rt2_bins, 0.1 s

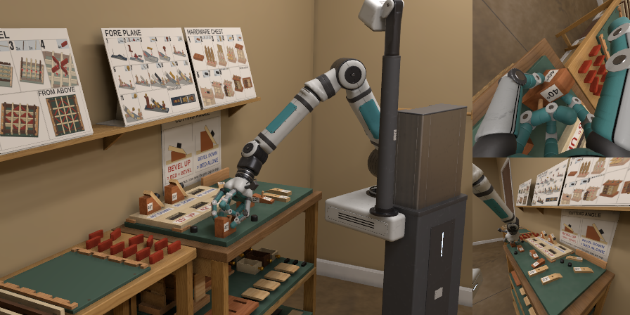R 259 576 878, -15 65 -75, 95 30 6, 38, tips 0 -32 147, 110 -35 131, 14 20 147, -14 20 147, 20 6 93. Base. Camera -1106 1687 1473, 74 -63 -22, -65 -76 0

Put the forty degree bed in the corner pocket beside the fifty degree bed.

0 128 128 128 128 128 128 203 128 129 127 128 128 128 128 128 128 128 128 128 128 128 128 128 128 128
